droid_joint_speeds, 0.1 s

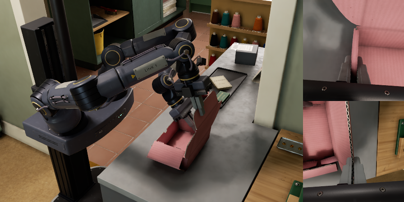R joints 4 61 73 63 -82 93 -42, 610 -37 228, 32 2 -95, 95 3 32, 2. L joints 28 62 57 118 -126 69 98, 532 104 37, 68 2 -74, 3 -100 0, 9. Torso joints 517. Base. Camera 1002 -900 888, -47 69 -55, 84 54 -4

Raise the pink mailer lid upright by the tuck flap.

[0.47, -0.25, 0.03, 1.36, -0.98, -0.80, 1.04, 1.00, 0.00, -0.01, 0.01, 0.00, 0.02, 0.00, -0.01, 0.96, -0.007, 0.000, 0.000, 0.00]
